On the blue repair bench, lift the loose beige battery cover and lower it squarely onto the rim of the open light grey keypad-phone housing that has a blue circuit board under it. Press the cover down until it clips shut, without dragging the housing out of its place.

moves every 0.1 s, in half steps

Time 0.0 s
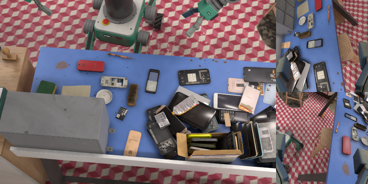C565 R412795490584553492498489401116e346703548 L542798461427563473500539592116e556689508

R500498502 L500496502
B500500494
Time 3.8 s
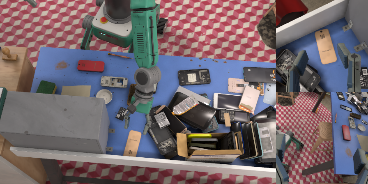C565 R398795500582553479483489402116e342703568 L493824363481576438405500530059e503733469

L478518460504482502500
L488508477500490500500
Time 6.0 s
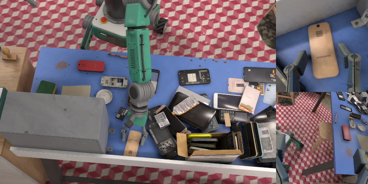C565 R398795500582553480483489402116e342703568 L491842359485577438403500524059e499756466

L503492508
hold
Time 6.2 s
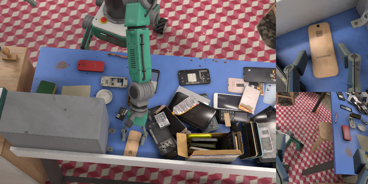C565 R398795500582553480483489402116e342703568 L491842359485577438403500524059e499755466

hold
hold
L502498504
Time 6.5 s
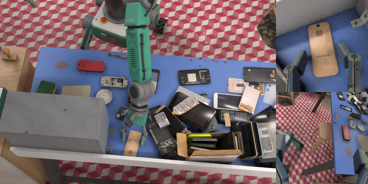C565 R398795500582553480483489402116e342703568 L491842359485577438403500524059e499755466

L502500504500500500478
hold
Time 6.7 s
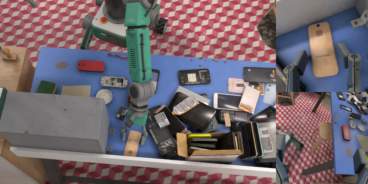C565 R398795500582553480483489402116e342703568 L491842359485577438403500524059e499755466

hold
hold
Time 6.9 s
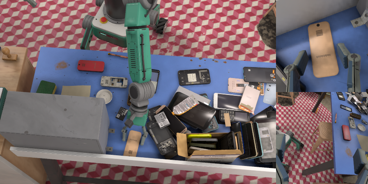C565 R398795500582553480483489402116e342703568 L491842359485577438403500524052e499756466

hold
hold
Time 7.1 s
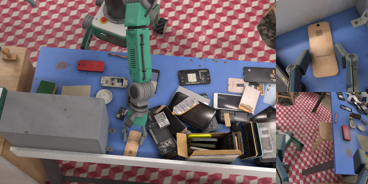C565 R398795500582553480483489402116e342703568 L491842359485577438403500524049e499756466

L502494504
L502480504
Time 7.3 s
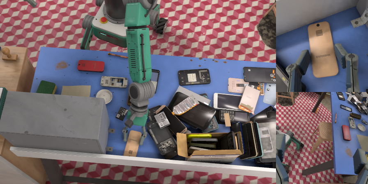C565 R398795500582553480483489402116e342703568 L491842359485577438403500524049e499756466

L507460505
L519434514
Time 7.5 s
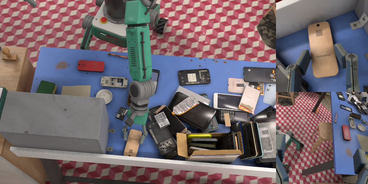C565 R398795500582553480483489402116e342703568 L492838359485577438403500524049e499753466

L535418527
L531428555e516398517
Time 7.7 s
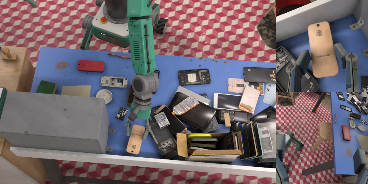C565 R398795500582553480483489402116e342703568 L496829362485576437403500524049e500743467

L516454583500502500500e530394519
L494480585502512500500
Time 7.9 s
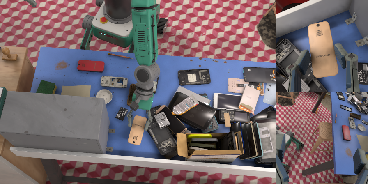C565 R398795500582553480483489402116e342703568 L496826371484576437403501525049e504731469

L480494570502524500500
L479504552502534500500
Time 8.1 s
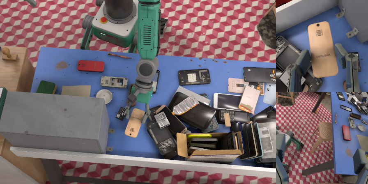C565 R398795500582553480483489402116e342703568 L493826377478577440406500534049e510724470

L480504540500538500500
L481502534500540502500
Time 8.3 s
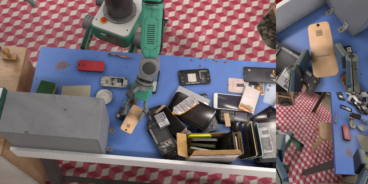C565 R398795500582553480483489402116e342703568 L491826380470577443412501547049e513723470

L481500532500540502500
L483500530500540500500
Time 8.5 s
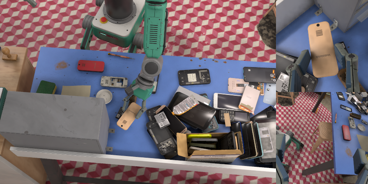C565 R398795500582553480483489402116e342703568 L489826383462577448419500559049e515722470

L482498528500540500500
L482498526500540500500
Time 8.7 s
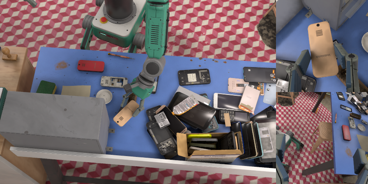C565 R398795500582553480483489402116e342703568 L487826386455577454429500570049e516722469

L482500526500540500500
L482500526500540500500
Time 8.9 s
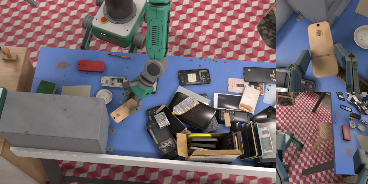C565 R398795500582553480483489402116e342703568 L485827388449577461439501580049e517723469

L482500524500538502500
L482498524500538502500
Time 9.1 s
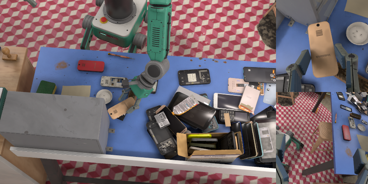C565 R398795500582553480483489402116e342703568 L484827390444576468451500587049e518724468

L482500526502540500500
L480498526500540500500e485526493
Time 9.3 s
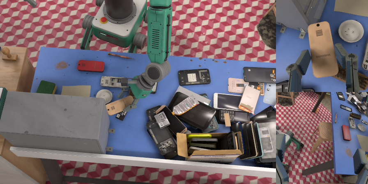C565 R398795500582553479483489402116e342703568 L482827393440577477464500593049e518726467

L480500526500538500500
L478500528500538500500
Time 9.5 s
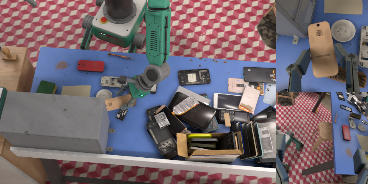C565 R398795500582553480483489402116e343703568 L480828395438577485477500597049e516728467

L480498526500538500500
L478500528500538500500
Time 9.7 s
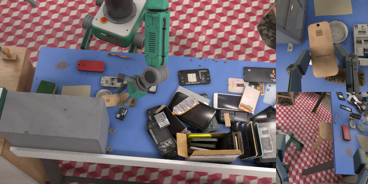C565 R398795500582553480483489402116e343703568 L478828398436577494490500600049e516730466

L478500528500536500500
L482498524500528502500
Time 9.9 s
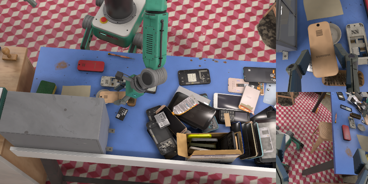C565 R398795500582553480483489402116e343703568 L475828400436577502503500600049e515732466

L488498517500518502500
L495498511500510500500
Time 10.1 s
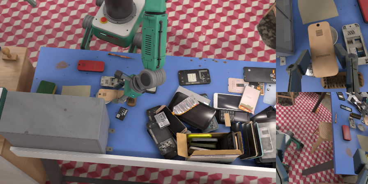C565 R398795500582553480483489402116e343703568 L474828402436576505508500600049e514733466

L498496504500504500500
hold
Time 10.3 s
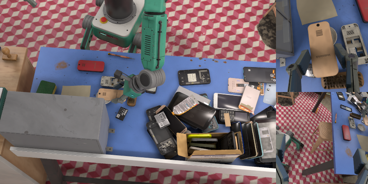C565 R398795500582553480483489402116e343703568 L474828402436577506509500600049e514733466

hold
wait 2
L498498502
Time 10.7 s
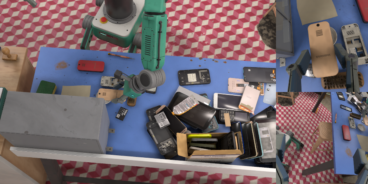C565 R398795500582553480483489402116e343703568 L474828402436576506509500600049e514733466

hold
hold
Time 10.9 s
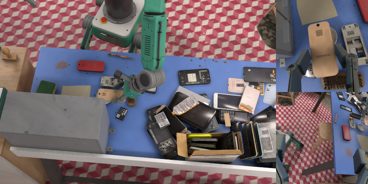C565 R398795500582553480483489402116e343703568 L474829402436576506509500600049e514734465

hold
L501496516
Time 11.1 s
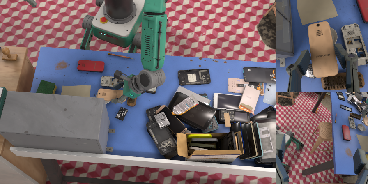C565 R398795500582553480483489402116e343703568 L474829402436577506509500600049e514734465

L503498534
L503500554
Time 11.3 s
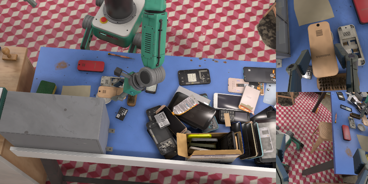C565 R398795500582553480483489402116e343703568 L474829406436576506509500600049e514731466

L504504568
L503510574e499466514
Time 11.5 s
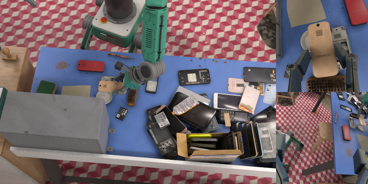C565 R398795500582553480483489402116e343703568 L474830413436576505509500600049e515726468

L502516570500500500500e499478510
L503528552
